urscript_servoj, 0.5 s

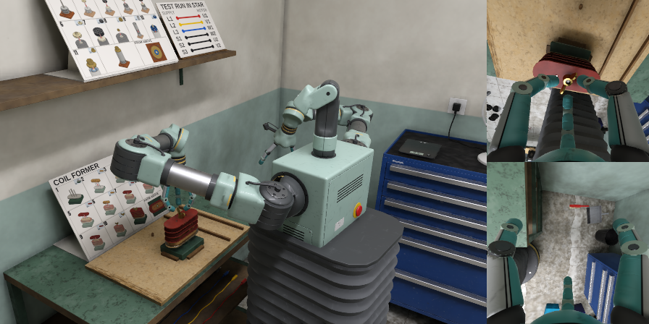R joints 100 72 -86 133 -141 114 -51, 430 -356 205, 39 -14 -91, -28 -96 2, 142, tips 0 -82 147, 71 41 147, -71 41 147. L joints 112 38 -108 111 -104 96 2, 454 167 184, 0 0 -100, 78 -62 0, 34, tips 0 25 146, 21 -12 146, -22 -13 147. Torso joints 389. Camera -520 998 878, 59 -71 -39, -76 -65 1
servoj([1.7455, 1.2495, -1.5052, 2.3295, -2.4560, 1.9960, -0.8964]) # right
rq_move(0) # right
set_thumb([0.000, -0.082, 0.147]) # right
set_index([0.071, 0.041, 0.147]) # right
set_middle([-0.071, 0.041, 0.147]) # right
servoj([1.9561, 0.6572, -1.8791, 1.9439, -1.8182, 1.6786, 0.0348]) # left
rq_move(194) # left
set_thumb([0.000, 0.025, 0.146]) # left
set_index([0.021, -0.012, 0.146]) # left
set_middle([-0.022, -0.013, 0.147]) # left
set_torso([0.389])

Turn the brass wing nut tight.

servoj([1.7442, 1.2496, -1.5056, 2.3300, -2.4569, 1.9948, -0.8952]) # right
servoj([1.8925, 0.6851, -1.7916, 1.9522, -1.8921, 1.7614, 1.3385]) # left
set_index([0.021, -0.013, 0.146]) # left
set_middle([-0.022, -0.013, 0.146]) # left
